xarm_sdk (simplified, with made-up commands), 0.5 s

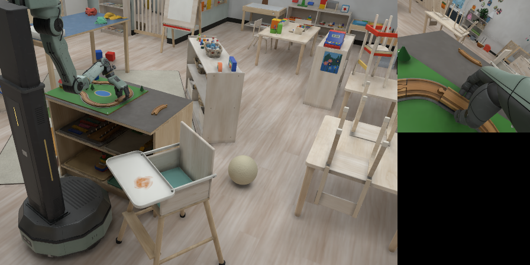R 578 47 37, 6 2 -100, 18 -98 -1, 35, tips 19 28 149, 30 83 150, 8 83 150, -13 52 67. Base. Camera -897 -1673 1095, 70 49 -51, 60 -79 7
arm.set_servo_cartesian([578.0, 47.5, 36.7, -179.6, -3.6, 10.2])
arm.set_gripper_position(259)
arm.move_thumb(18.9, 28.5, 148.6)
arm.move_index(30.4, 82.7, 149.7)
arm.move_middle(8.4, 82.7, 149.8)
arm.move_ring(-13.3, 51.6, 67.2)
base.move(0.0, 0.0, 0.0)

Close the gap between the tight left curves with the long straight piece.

arm.set_servo_cartesian([578.7, 47.1, 32.6, -179.7, -3.6, 10.2])
arm.set_gripper_position(150)
arm.move_thumb(19.9, 40.2, 146.2)
arm.move_index(29.9, 76.3, 148.1)
arm.move_middle(8.0, 76.2, 147.8)
arm.move_ring(-13.3, 51.7, 67.1)
